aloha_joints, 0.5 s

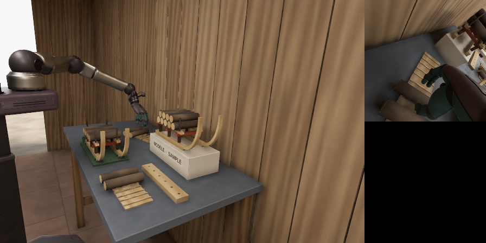R joints -34 90 -62 58 -140 -58 -97, 671 -5 84, -1 10 -100, 5 -99 -10, 46, tips 15 17 124, 23 77 126, 6 77 125, -10 40 66, -22 39 59. Torso joints 846. Base. Camera -265 -1095 465, 76 60 -24, 63 -77 4
[-0.598, 1.567, -1.077, 1.015, -2.448, -1.012, -1.694, 0.47, 0.015, 0.017, 0.124, 0.023, 0.077, 0.126, 0.006, 0.077, 0.125, -0.010, 0.040, 0.066, -0.022, 0.039, 0.059, 0.846, 0.000, 0.000, 0.000]

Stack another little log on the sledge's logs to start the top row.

[-0.565, 1.667, -1.057, 0.939, -2.425, -0.969, -1.640, 0.41, 0.015, 0.020, 0.124, 0.023, 0.074, 0.125, 0.006, 0.074, 0.126, -0.010, 0.040, 0.067, -0.021, 0.039, 0.059, 0.846, 0.000, 0.000, 0.000]
